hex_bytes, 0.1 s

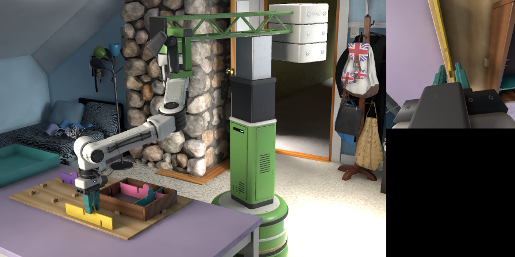R -375 719 1566, 0 100 0, 58 0 81, 24. Base. Camera 1526, -1 27 96, 100 3 0

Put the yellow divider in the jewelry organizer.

800800800800800800D64800800800
